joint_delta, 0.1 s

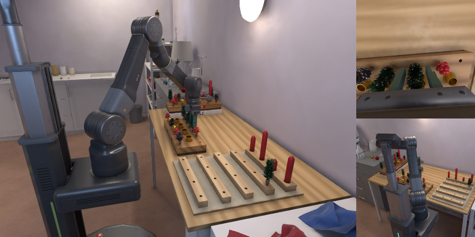R joints -39 42 85 0 52 39, 494 274 98, 0 0 -100, 1 -100 0, 46. Torso joints 410. Base. Camera 163 -826 550, 20 92 -35, 97 -22 -1

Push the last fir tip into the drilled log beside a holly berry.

R500497499500504500500 B500500500
